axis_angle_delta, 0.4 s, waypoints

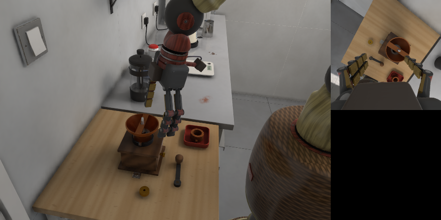R 521 56 199, 18 2 -98, 49 -87 8, 116. Camera 465 588 608, 5 -81 -58, -99 -9 4

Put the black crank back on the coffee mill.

position: -5.0 3.9 -2.7; rotation: -0.11 0.25 0.96 40.8
